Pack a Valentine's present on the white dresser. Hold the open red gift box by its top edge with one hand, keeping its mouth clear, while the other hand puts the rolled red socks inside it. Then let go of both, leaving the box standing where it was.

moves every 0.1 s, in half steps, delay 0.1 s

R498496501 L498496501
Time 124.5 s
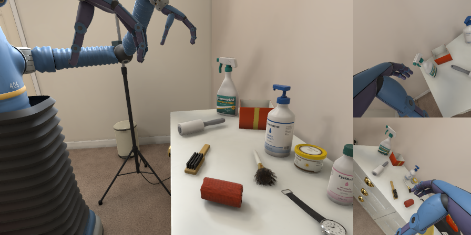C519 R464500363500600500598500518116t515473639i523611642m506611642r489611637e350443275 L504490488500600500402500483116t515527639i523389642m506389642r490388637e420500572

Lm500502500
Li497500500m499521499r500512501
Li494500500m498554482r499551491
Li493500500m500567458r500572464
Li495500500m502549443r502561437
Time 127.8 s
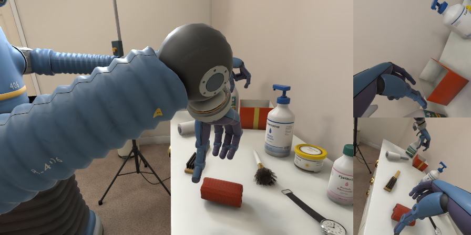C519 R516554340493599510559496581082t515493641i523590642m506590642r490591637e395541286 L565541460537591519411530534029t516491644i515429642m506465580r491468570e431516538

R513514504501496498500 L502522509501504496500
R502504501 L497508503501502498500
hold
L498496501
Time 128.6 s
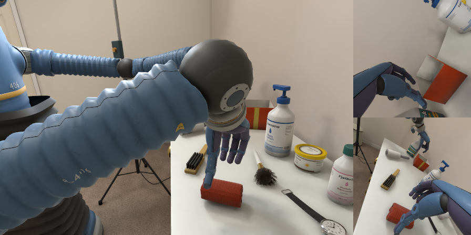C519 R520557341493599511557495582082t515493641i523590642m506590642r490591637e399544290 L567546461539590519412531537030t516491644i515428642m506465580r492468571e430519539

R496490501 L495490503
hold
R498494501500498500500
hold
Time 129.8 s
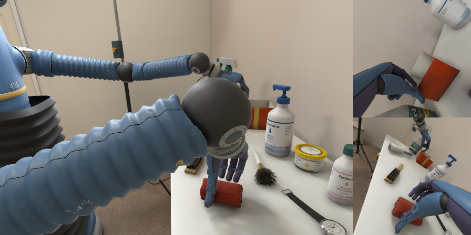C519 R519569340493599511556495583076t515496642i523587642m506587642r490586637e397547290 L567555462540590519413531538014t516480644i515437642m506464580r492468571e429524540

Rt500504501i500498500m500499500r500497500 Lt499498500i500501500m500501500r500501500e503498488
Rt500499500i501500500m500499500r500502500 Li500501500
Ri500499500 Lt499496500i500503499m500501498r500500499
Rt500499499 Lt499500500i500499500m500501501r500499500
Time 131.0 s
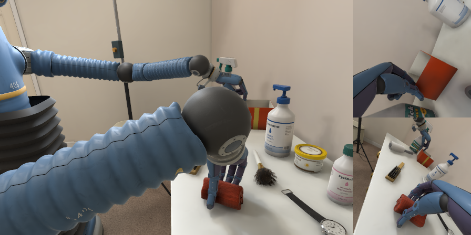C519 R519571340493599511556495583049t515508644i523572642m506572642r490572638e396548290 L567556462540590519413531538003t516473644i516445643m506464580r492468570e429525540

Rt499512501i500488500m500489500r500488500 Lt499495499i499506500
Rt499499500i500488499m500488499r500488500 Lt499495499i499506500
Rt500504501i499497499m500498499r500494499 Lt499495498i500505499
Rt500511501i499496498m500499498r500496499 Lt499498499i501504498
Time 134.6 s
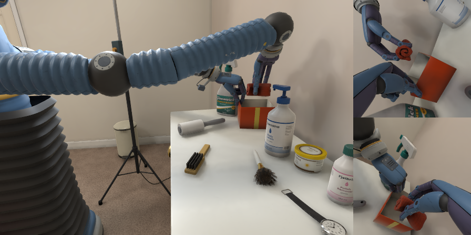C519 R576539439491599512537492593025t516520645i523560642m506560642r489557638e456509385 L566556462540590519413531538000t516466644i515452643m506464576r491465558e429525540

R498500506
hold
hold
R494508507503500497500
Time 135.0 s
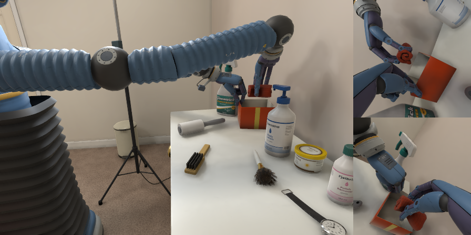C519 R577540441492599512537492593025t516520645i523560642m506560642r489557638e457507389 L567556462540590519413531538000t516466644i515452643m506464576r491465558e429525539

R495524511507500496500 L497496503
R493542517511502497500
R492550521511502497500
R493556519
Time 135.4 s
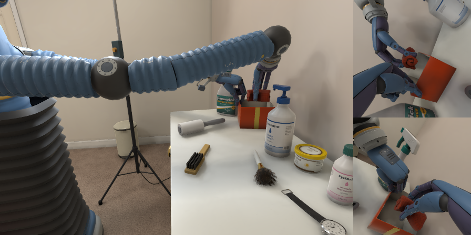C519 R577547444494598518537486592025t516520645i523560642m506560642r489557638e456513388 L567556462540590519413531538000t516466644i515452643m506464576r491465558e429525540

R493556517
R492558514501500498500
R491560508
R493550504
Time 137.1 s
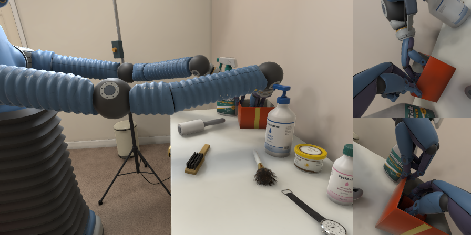C519 R577569447495598519537484591051t514509644i523574643m506575642r490572637e454527389 L567556462540590519413531538000t516466644i515452643m506464576r491465558e429525540

Rt500499500i500499500m500500499r500502500
R494492500t500501500
R494482500t500501500m500499500r500499500
R494468500
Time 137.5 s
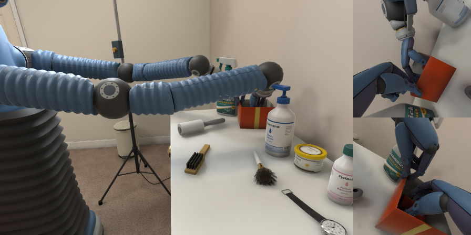C519 R577569447495598519537484591053t515507644i523575642m506575642r490576637e454527389 L567556462540590519413531538000t516466644i515452643m506464576r491465558e429525540

R494450500
R494436498e510454509
R496422493
R499410483
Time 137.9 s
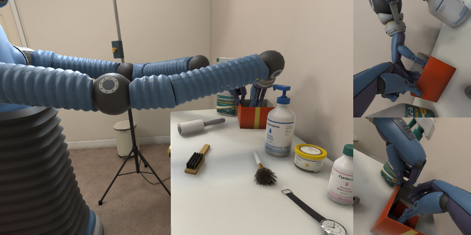C519 R577559447495598519537484592052t515508644i523575642m506575642r490576637e455523387 L567557462540590519413531538000t516466644i515452643m506464576r491465558e429525540

R498414477
R499424473
R498446477 L498496501
R496462484
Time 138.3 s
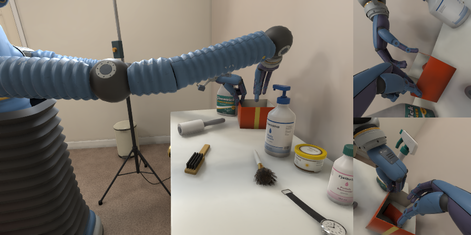C519 R578543441496598520537483591052t515508644i523575642m506575642r490575637e456514386 L567556462540590519413531538000t516466644i515452643m506464576r491465558e429525540

R494480492
R494488498
hold
hold
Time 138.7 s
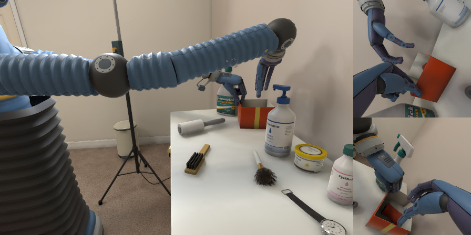C519 R579540440496598520537483591052t515508644i523575642m506575642r490575637e456511385 L567557462540590519413531538000t516466644i515452643m506464576r491465558e429525540

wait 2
R492496500
R489496501
R489496501
R491496502
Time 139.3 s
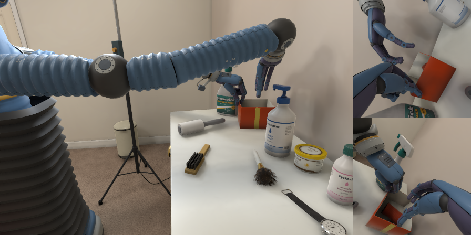C519 R578540440495598519537484591052t515508644i523575642m506575642r490575637e456511385 L567556462540590519413531538000t516466644i515452643m506464576r491465558e429525540

hold
hold
R490488493 Lt499493500i501507497
R485478485 Lt500499500i500501500m500500499
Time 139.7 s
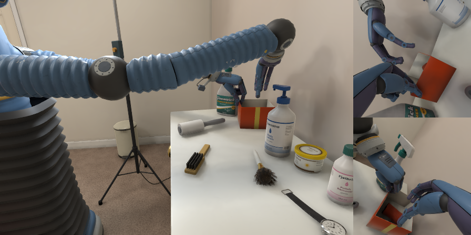C519 R578540440495598519537484591052t515508644i523575642m506575642r490575637e456512384 L567556462540590519413531538000t516466644i515452643m506464576r491465558e429525540

R483466472 Lt500501500i500499500m500500499
R479458465 Lm500500499
R473450455 Lt499501500i500499499m500500499
R471444450 Lt499502500
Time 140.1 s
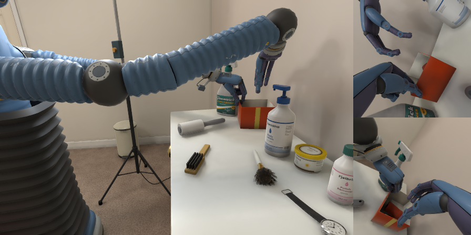C519 R575533433496598519537484591052t515508644i523575642m506575642r490575637e455514377 L567556462540590519413531538000t517467644i515451643m506463577r491465558e429525540

R472444452 Lt499505500i500496499m500500499
R476450460e498482472 L498492501t498510501i500490500m500501501r500502505
R482464470 L496480499t498514500i500487499r500502506
R487472482 L495460496t498513500i500488500m500501502r501502507
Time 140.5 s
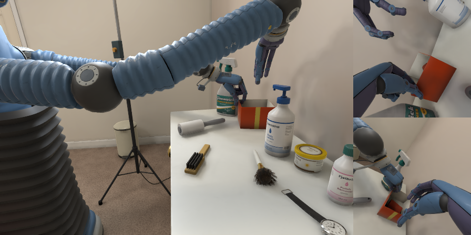C519 R570523423496598519537483591052t515508644i523575642m506575642r490575637e454515367 L567556462540590519413531538004t516473644i515444642m506465578r491466561e429525540

R490486493 L491438493t499512500i500491500m500500502r501501507
L482420491t499512499i500491501m500500502r501502506e511464491
L458412488t499508499i500494500r500501504e503464511
R498494501 L434412490t499504499e499470527
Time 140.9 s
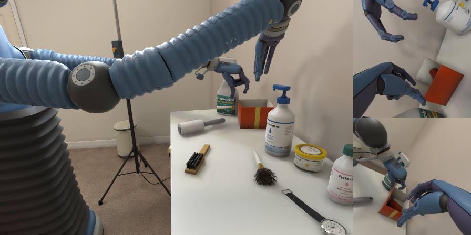C519 R569521421496598519537484591052t515508644i523575642m506575642r490575637e453514364 L564543460540590519413531538023t516486644i515431642m506466580r492468569e430520540

L424420491t499502500e495478532
L424428491e494482529
L440446493e497486518
L457462496
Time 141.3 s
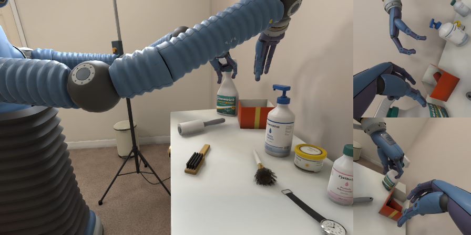C519 R569521421496598519537484591052t515508644i523575642m506575642r490575637e454514364 L549527457541589519413532538025t516488644i515429642m506466580r491468570e429514548

L478482498t499501500
hold
R496496501 L498496501
hold
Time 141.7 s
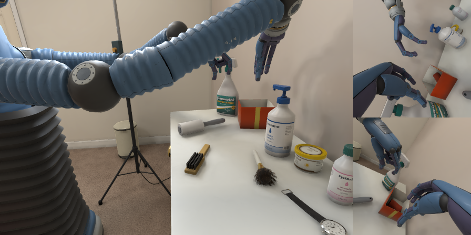C519 R569521421496598519537483591052t515508644i523575642m506575642r490575637e454514364 L546524457540590519413531538026t516488644i515429642m506466581r491468570e428512551

hold
hold
R498494501
R499494502
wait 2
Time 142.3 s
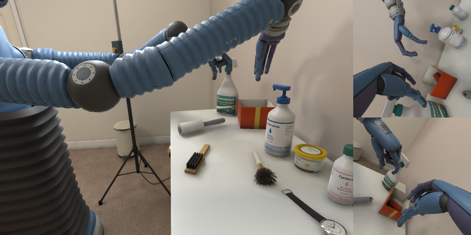C519 R570521421496598520537483591052t515508644i523575642m506575642r490575637e454514365 L546524457540590519413531538026t516489644i515429642m506466581r491468570e428512550

hold
hold
hold
hold
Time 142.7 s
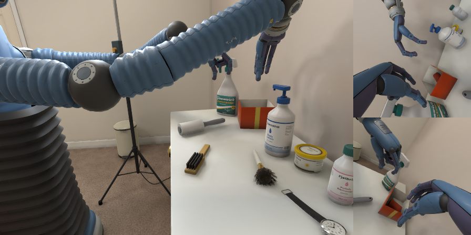C519 R570521421496598519537484591052t515508644i523575642m506575642r490575637e454514365 L546524457540590519413531538026t516489644i515429642m506466581r491468570e428512550

hold
hold
hold
hold
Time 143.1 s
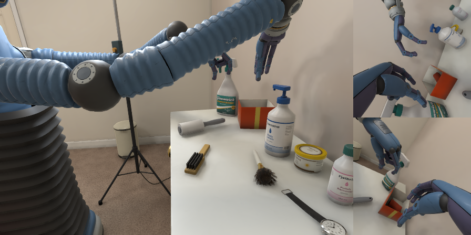C519 R570521421496598519537484591052t515508644i523575642m506575642r490575637e454514365 L546524457540590519413531538026t516489644i515429642m506466581r491468570e428512550

done
